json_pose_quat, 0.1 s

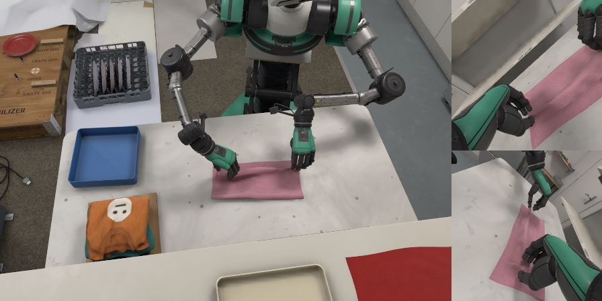R 642 -170 45, 8 0 -100, 2 100 0, 24, tips 15 27 124, 21 66 125, 4 66 125, -12 66 122, -28 68 110. L 590 74 43, 25 2 -97, -96 -8 -26, 8, tips 16 -35 124, 21 -59 124, 5 -57 125, -13 -57 122, -28 -59 109. Base. Camera 1223 -118 1093, -53 -4 -85, -11 99 2
{"right": {"position": [0.642, -0.170, 0.045], "rotation": [0.039, 0.009, 0.999, 0.000], "gripper": 0.024, "thumb": [0.015, 0.027, 0.124], "index": [0.021, 0.066, 0.125], "middle": [0.004, 0.066, 0.125], "ring": [-0.012, 0.066, 0.122], "little": [-0.028, 0.068, 0.110]}, "left": {"position": [0.590, 0.074, 0.043], "rotation": [0.096, -0.729, 0.672, -0.086], "gripper": 0.008, "thumb": [0.016, -0.035, 0.124], "index": [0.021, -0.059, 0.124], "middle": [0.005, -0.057, 0.125], "ring": [-0.013, -0.057, 0.122], "little": [-0.028, -0.059, 0.109]}, "base": [0.000, 0.000, 0.000]}

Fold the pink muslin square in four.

{"right": {"position": [0.639, -0.173, 0.047], "gripper": 0.028, "thumb": [0.015, 0.026, 0.124], "index": [0.021, 0.068, 0.125], "middle": [0.004, 0.068, 0.125], "ring": [-0.012, 0.068, 0.122], "little": [-0.028, 0.070, 0.110]}, "left": {"position": [0.587, 0.074, 0.046], "gripper": 0.015, "thumb": [0.015, -0.032, 0.124], "index": [0.021, -0.063, 0.125], "middle": [0.004, -0.062, 0.125], "ring": [-0.013, -0.062, 0.122], "little": [-0.028, -0.064, 0.109]}}
